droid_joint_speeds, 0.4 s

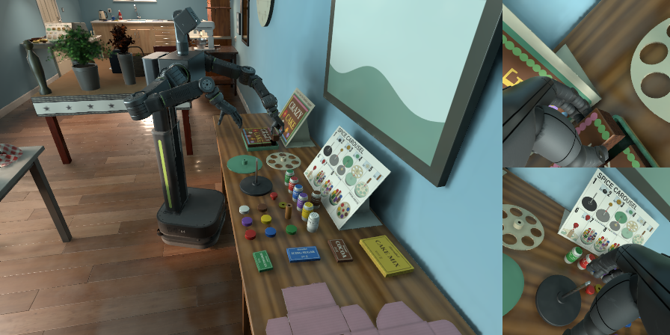R joints 126 104 -114 134 -108 72 -148, 393 -379 288, 0 0 -100, 100 0 0, 81, tips 13 -10 103, 18 89 104, 3 90 105, -11 90 102, -24 88 86. L joints 78 4 -100 63 61 -73 87, 586 -27 94, -24 -9 -97, -91 -33 26, 33, tips 13 -17 104, 19 -62 105, 5 -62 106, -8 -36 48, -18 -34 43. Torso joints 775. Base. Camera 671 -1563 806, -12 84 -53, 99 16 2

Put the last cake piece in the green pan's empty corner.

[0.00, 0.00, 0.00, 0.00, 0.00, 0.00, 0.00, 0.00, 0.000, 0.000, 0.000, 0.000, 0.000, 0.000, 0.000, 0.000, 0.000, 0.000, 0.000, 0.000, 0.000, 0.000, 0.000, -0.07, -0.01, -0.04, -0.03, -0.06, 0.09, -0.01, 0.78, 0.000, 0.000, 0.000, 0.000, 0.000, 0.000, 0.000, 0.000, 0.000, 0.000, 0.000, 0.000, 0.000, 0.000, 0.000, 0.000, 0.000, 0.000, 0.000]
